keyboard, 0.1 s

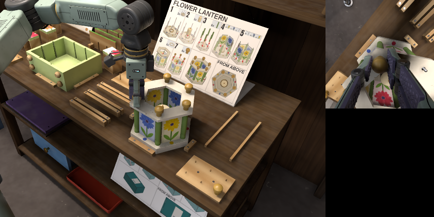R -53 540 691, 0 100 0, -6 0 100, 26. Camera 701, 3 64 77, 100 -4 0

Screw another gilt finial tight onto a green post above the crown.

> z12
